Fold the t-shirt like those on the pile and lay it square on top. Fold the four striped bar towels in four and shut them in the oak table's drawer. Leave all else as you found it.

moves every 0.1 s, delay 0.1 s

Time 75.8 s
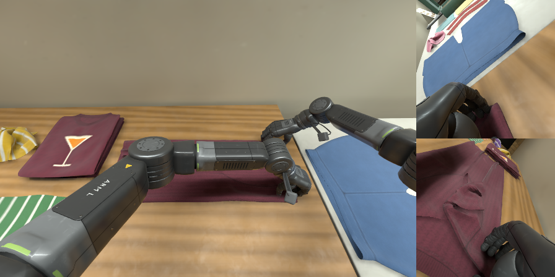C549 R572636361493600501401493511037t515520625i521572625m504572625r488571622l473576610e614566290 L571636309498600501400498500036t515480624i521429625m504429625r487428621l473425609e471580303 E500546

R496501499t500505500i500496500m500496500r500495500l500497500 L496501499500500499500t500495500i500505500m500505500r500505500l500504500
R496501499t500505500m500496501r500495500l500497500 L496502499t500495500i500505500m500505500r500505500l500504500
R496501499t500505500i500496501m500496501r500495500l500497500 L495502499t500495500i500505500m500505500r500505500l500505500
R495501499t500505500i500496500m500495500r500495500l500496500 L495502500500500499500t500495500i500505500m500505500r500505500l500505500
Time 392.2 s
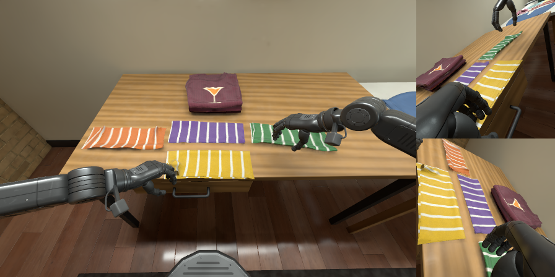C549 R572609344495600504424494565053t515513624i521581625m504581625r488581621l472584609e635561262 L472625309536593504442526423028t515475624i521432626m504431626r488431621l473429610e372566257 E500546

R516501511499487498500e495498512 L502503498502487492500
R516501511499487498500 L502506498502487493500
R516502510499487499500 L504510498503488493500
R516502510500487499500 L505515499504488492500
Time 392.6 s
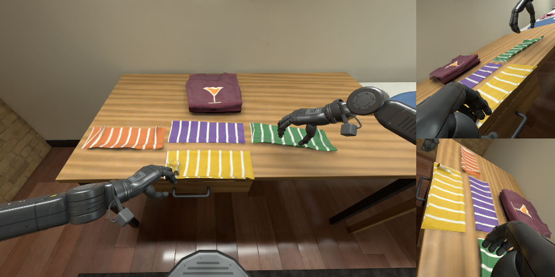C549 R579609348496600502414496550053t515513624i521581625m504581625r488581621l472584609e633561267 L473627309543589514459533415028t515475624i521432626m504431626r488431621l473429610e372573251 E500546

R516503510500487499500 L506520499505489492500
R516502511499487498500 L506524499505489492500
R516503511499488498500 L507527499506489493500
R516503511500488498500 L508530499506489493500e516537485
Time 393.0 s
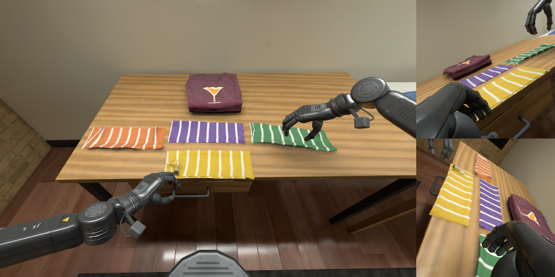C549 R585609352498600500406498534053t515513624i521581625m504581625r488581621l472584609e629562273 L476635309550583527477542413028t515475624i521432626m504431626r488431621l473429610e376586246 E500546

R516504510500489499500 L510532499507489493500e519538484
R517504510500489499500 L510533500507490493500
R515504509500490499500 L509531500507491494500
R513503508500491499500 L508528500506493495500
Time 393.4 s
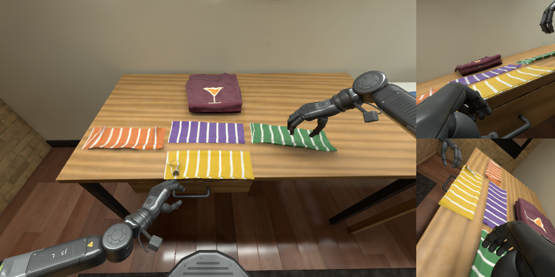C549 R592611356499600500402499520053t515513624i521581625m504581625r488581621l472584609e625563279 L480647310552575541493552415028t515475624i521432626m504431626r488431621l473429610e384602239 E500546

R509502506500493499500 L506522500505494497500
R507502504500495499500 L504516500504496498500
R503502502500497499500
L500504499
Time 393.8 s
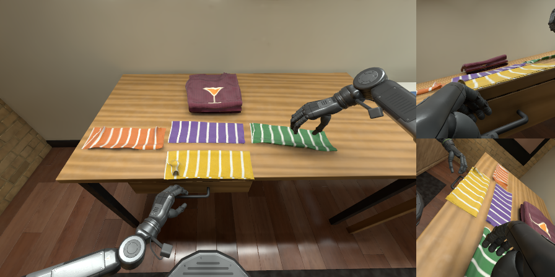C549 R595611358499600500401499512053t515513624i521581625m504581625r488581621l472584609e622563283 L482654310552571548500556417028t515475624i521432626m504431626r488431621l473429610e390609235 E500546

hold
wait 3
R499500501
L499501500
hold
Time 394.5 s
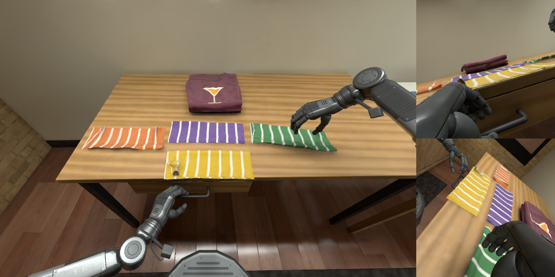C549 R595611358500600500401500512053t515513624i521581625m504581625r488581621l472584609e621563283 L482654310552571548500556417028t515475624i521432626m504431626r488431621l473429610e390609235 E500546

hold
hold
L501504502
L503508504
L506511506
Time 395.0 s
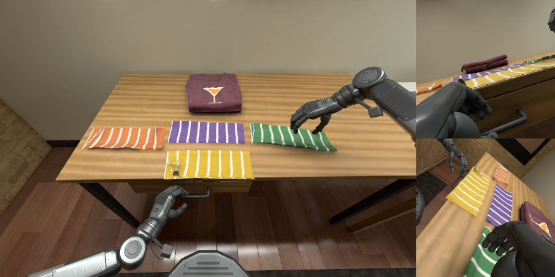C549 R595611358500600500401500512053t515513624i521581625m504581625r488581621l472584609e621563283 L482654311552571548500556417028t515475624i521432626m504431626r488431621l473429610e391609235 E500546

L507513507
L508514508
L508514508
L508512508
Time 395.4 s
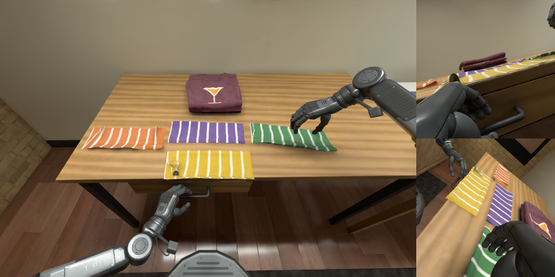C549 R595611358500600500401500512053t515513624i521581625m504581625r488581621l472584609e621563283 L485659314552571548500556417028t515475624i521432626m504431626r488431621l473429610e395613237 E500546

L507510506
L505508505
L503507503
hold
